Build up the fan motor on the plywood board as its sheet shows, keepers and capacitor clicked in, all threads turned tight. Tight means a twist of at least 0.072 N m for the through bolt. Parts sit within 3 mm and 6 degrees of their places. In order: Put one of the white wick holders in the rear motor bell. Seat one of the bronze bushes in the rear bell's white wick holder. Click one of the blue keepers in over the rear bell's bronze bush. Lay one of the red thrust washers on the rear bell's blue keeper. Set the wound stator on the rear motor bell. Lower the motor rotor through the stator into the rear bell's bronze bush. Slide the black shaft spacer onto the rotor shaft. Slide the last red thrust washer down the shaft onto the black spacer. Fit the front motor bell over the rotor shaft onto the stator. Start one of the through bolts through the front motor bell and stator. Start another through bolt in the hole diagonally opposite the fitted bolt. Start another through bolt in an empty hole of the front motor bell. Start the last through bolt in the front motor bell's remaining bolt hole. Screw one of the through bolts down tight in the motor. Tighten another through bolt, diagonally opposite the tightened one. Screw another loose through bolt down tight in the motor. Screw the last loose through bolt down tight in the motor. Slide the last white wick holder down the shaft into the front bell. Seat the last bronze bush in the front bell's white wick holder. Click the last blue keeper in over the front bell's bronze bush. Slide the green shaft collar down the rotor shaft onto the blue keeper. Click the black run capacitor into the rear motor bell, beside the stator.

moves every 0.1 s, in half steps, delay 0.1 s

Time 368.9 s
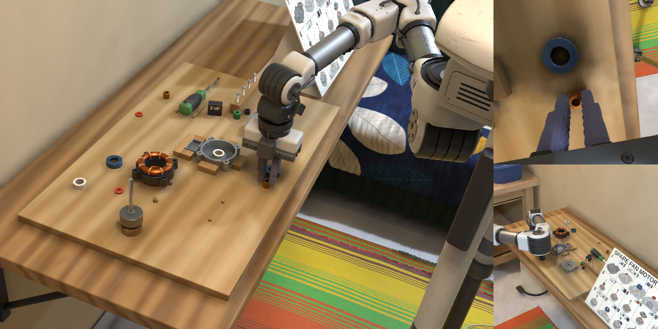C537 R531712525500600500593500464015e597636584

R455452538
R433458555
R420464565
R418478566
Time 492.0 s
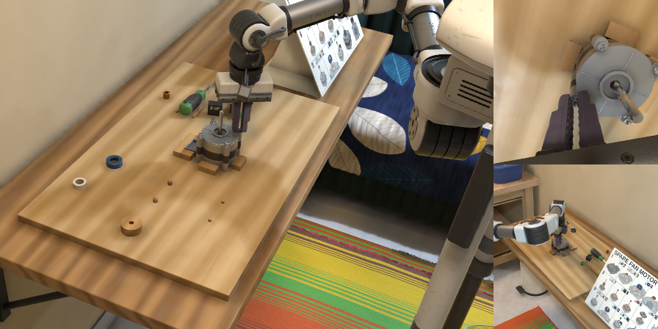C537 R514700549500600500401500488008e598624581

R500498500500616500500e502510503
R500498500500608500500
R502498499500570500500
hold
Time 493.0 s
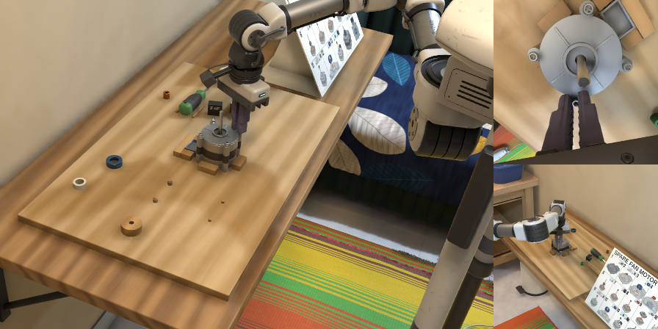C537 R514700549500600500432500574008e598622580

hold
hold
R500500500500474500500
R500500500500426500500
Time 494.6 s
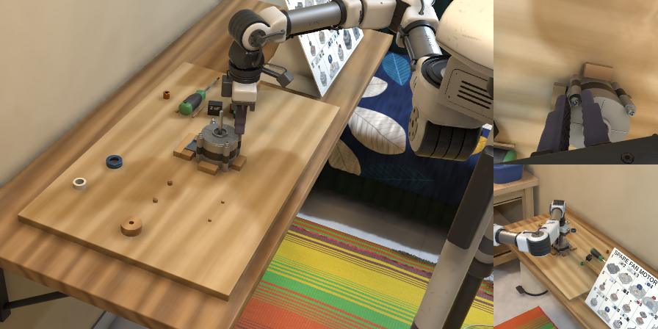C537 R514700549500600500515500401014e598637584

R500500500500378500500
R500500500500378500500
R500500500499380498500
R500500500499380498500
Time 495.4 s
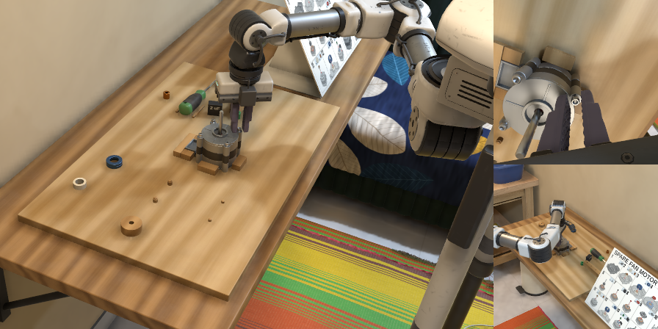C537 R514700549500600500594500535014e598644585

R500502500500380500500
R500500500500378500500
R500500500502378499500
R500500500501378497500
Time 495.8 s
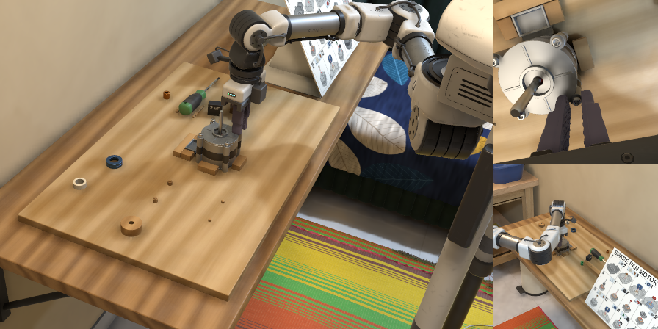C537 R514700549499600500532500595014e598647585

R500500500499406498486e498512501
R500500500500452500500
hold
hold
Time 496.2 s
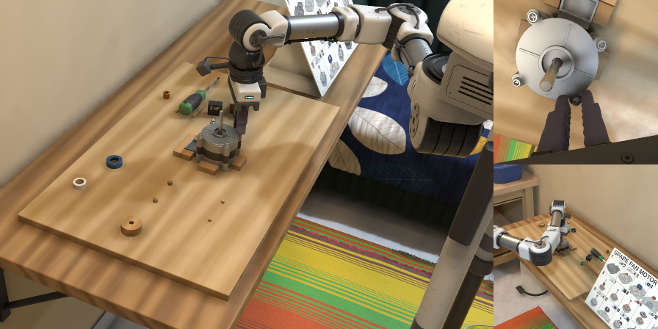C537 R514700550500600500479500598009e598648585

hold
hold
R499500498500526500500
R499500498500574500500
R499500498498610501500
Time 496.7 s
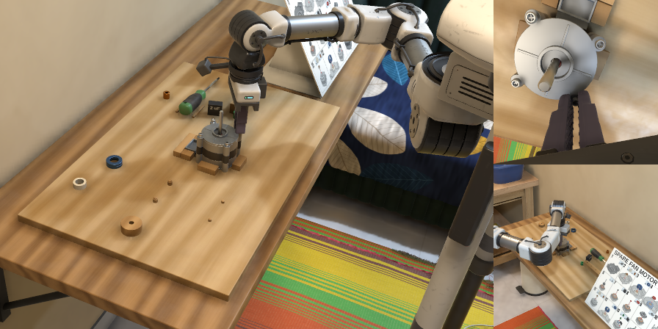C537 R514700550500600501485499599008e598648585

R499500498498622501500
R499500498500622500500
R499500498500622500500
R499500498501622502500
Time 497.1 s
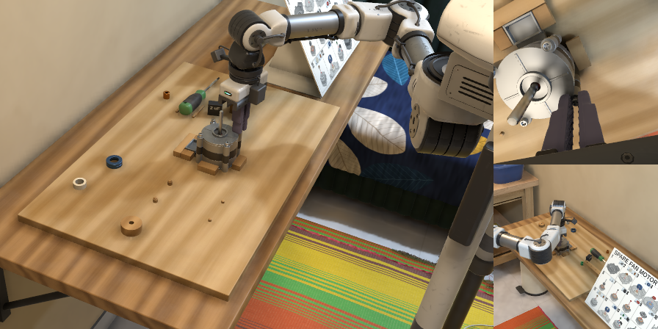C537 R514700550500600500563500577008e598646585

R500500500501622502500
R500500500501622502500
R500500500498622501500
R499500498499622503500
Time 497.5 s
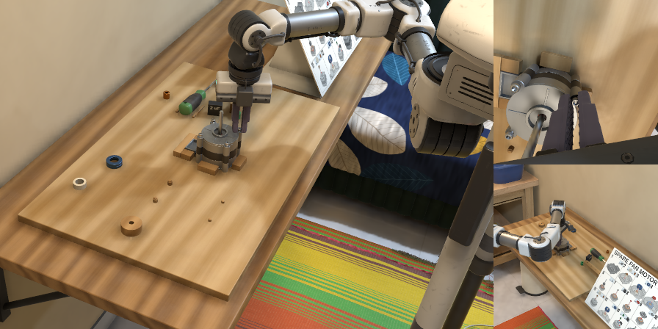C537 R514700549500600501600500499008e598643585

R500500500501624502500
R500500500500624500500
R502500499500622500500
R502500499500622500500
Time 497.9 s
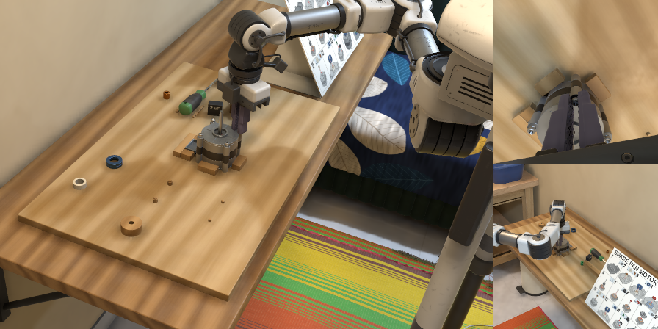C537 R514700549500600500562500421008e598640585

R502500499500622500500
R502500499500622500500
R502500499500622500500e500488496
R502500499500622500500
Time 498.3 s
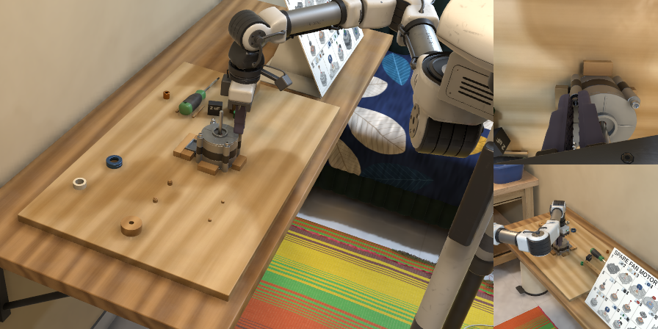C537 R514700550500600500478500402008e598636584

R501500497500622500500
R501500497500622500500
R501500497500622500500
R501498497500622500500
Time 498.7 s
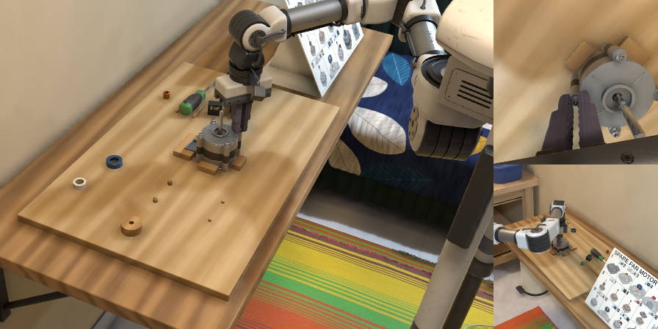C537 R514700550500600500410500456008e598632583

R501498497500622500500
R501498497500622500500e499476494
R499498498500622500500
R499498498500596500500
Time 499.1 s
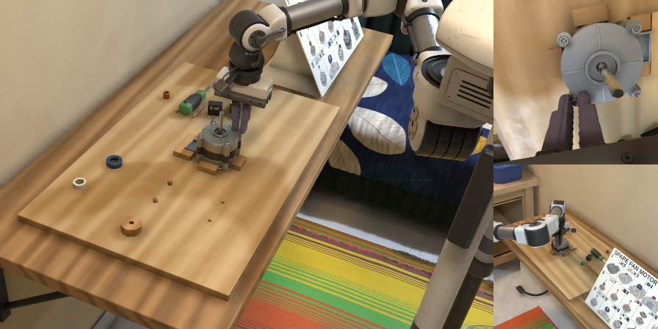C537 R514700550500600500409500542008e598626582

R499498498500548500500
hold
hold
R499498498500500500510
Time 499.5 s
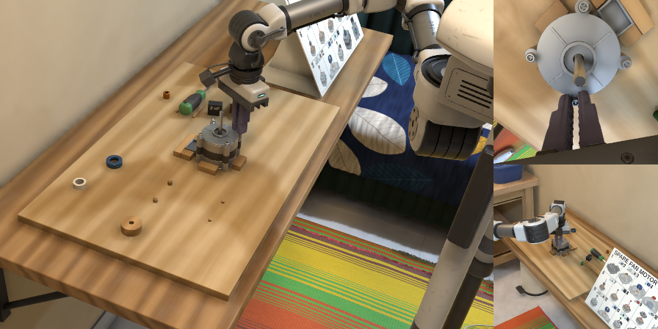C537 R514700550500600500436500577008e598623581

R499498498500500500506
hold
hold
hold
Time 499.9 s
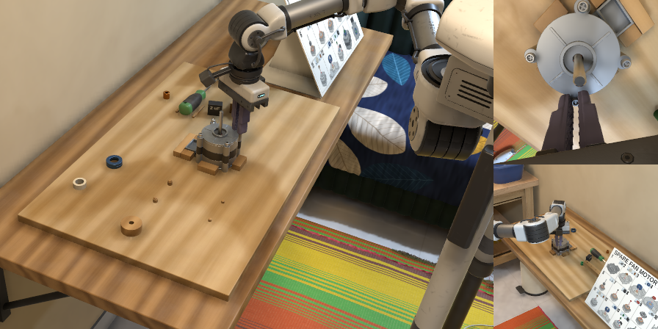C537 R514700550500600500436500577008e597623581

hold
R501500502500490500500
R501500502500450500500
R500500500500406500500
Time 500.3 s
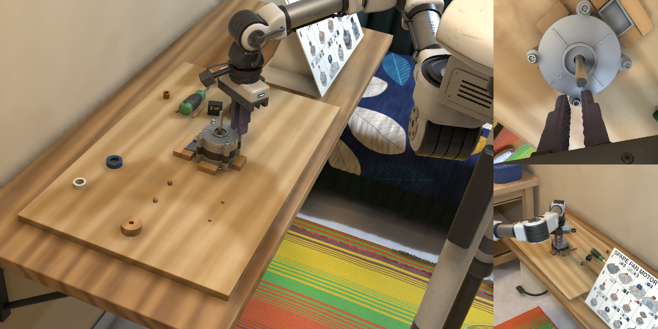C537 R514700549500600500434500575014e597623581

R500502500500382500500
R500500500500378500500e503536510
R500500500500378500500
R500500500500378500500
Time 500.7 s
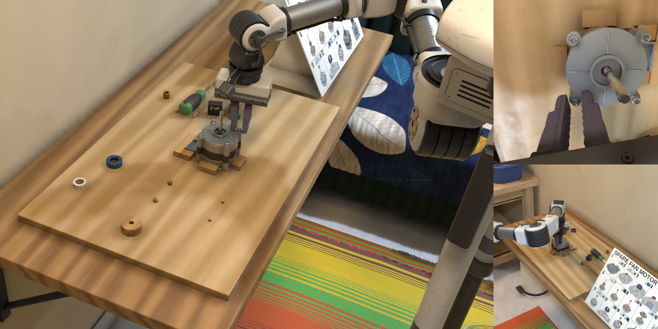C537 R514700549500600500400500508014e598628582

R500500500500378500500
R500500500499378498500
R500502500500378500500
R500500500500378500500
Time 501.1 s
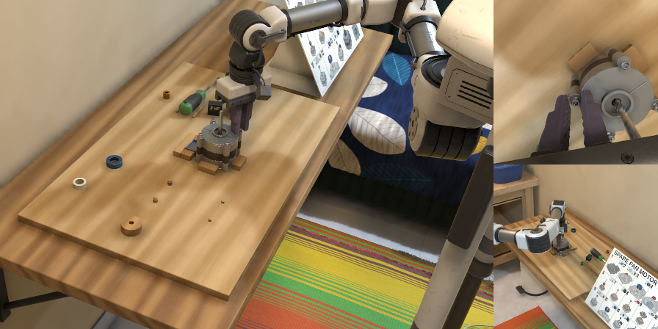C537 R514700549500600500431500428014e598634584

R500500500500378500500
R500500500500378500500
R500500500500376500500e499522503
R500500500500376500500
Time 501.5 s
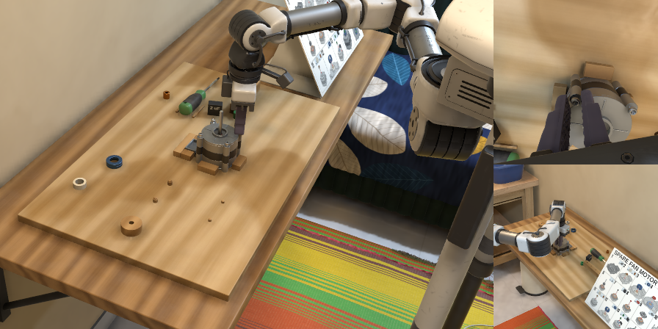C537 R514700549500600500513500401014e598637584

R500500500500378500500
R500500500500378500500
R500500500500378500500
R500500500502378499500
